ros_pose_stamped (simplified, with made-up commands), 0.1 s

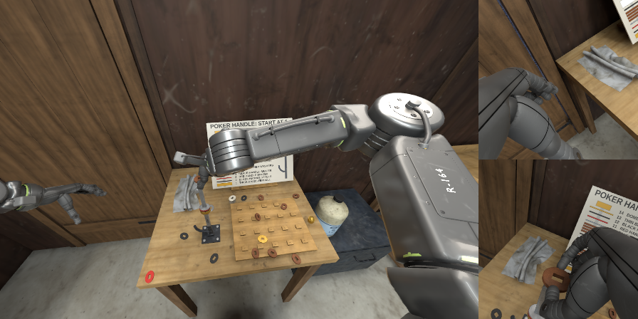R 463 27 301, 3 42 -91, 100 -10 -1, 12, tips 14 21 91, 15 55 92, 5 37 56, -9 35 50, -18 34 45. L 521 371 201, -9 -33 -94, -97 26 0, 81, tips 13 10 103, 18 -89 104, 3 -90 105, -11 -90 102, -24 -88 86. Base. Camera 138 -16 621, 76 -16 -62, -21 -98 0
right_pose: {position: {x: 0.4630, y: 0.0273, z: 0.3015}, orientation: {x: -0.724, y: -0.655, z: -0.156, w: 0.148}}
right_gripper: {position: 0.0124}
right_thumb: {thumb_x: 0.0138, thumb_y: 0.0210, thumb_z: 0.0907}
right_index: {index_x: 0.0149, index_y: 0.0553, index_z: 0.0922}
right_middle: {middle_x: 0.0052, middle_y: 0.0367, middle_z: 0.0560}
right_ring: {ring_x: -0.0087, ring_y: 0.0346, ring_z: 0.0501}
right_little: {little_x: -0.0183, little_y: 0.0343, little_z: 0.0455}
left_pose: {position: {x: 0.5212, y: 0.3709, z: 0.2014}, orientation: {x: 0.601, y: -0.781, z: 0.104, w: 0.137}}
left_gripper: {position: 0.0806}
left_thumb: {thumb_x: 0.0126, thumb_y: 0.0103, thumb_z: 0.1033}
left_index: {index_x: 0.0177, index_y: -0.0890, index_z: 0.1042}
left_middle: {middle_x: 0.0034, middle_y: -0.0895, middle_z: 0.1052}
left_ring: {ring_x: -0.0105, ring_y: -0.0901, ring_z: 0.1021}
left_little: {little_x: -0.0237, little_y: -0.0879, little_z: 0.0857}
base: {forward: 0.0000, left: 0.0000, turn_left: 0.000}

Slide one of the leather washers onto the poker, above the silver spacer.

right_pose: {position: {x: 0.4642, y: 0.0335, z: 0.2959}, orientation: {x: -0.726, y: -0.653, z: -0.154, w: 0.150}}
right_gripper: {position: 0.0094}
right_thumb: {thumb_x: 0.0135, thumb_y: 0.0222, thumb_z: 0.0898}
right_index: {index_x: 0.0155, index_y: 0.0507, index_z: 0.0904}
right_middle: {middle_x: 0.0052, middle_y: 0.0367, middle_z: 0.0556}
right_ring: {ring_x: -0.0088, ring_y: 0.0348, ring_z: 0.0496}
right_little: {little_x: -0.0177, little_y: 0.0343, little_z: 0.0451}
left_pose: {position: {x: 0.5212, y: 0.3704, z: 0.2016}, orientation: {x: 0.601, y: -0.781, z: 0.104, w: 0.137}}
base: {forward: 0.0000, left: 0.0002, turn_left: 0.000}
